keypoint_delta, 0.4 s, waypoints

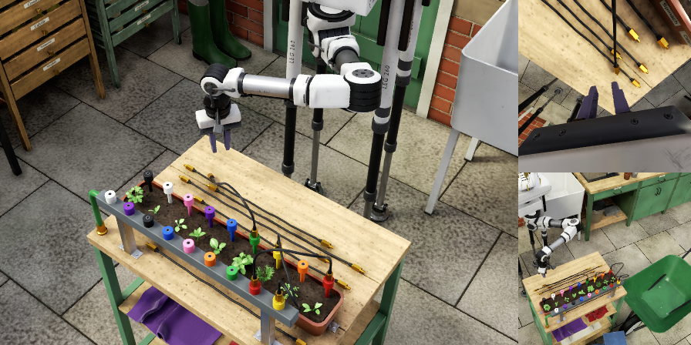R -118 1237 1299, 0 100 -2, -96 -1 -28, 25. Base. Camera 2199, -1 72 70, 100 1 0

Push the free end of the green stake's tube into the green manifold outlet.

R446557492535489512539504504
